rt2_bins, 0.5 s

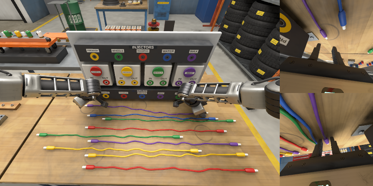R 501 -326 16, 3 -62 -79, 100 6 0, 26. L 540 290 61, 35 51 -79, -83 56 0, 38. Base. Head 0 46. Camera 121 0 556, 70 0 -72, 0 -100 0

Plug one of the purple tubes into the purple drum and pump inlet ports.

0 128 128 127 127 128 128 255 128 128 128 128 128 128 167 128 128 128 128 128
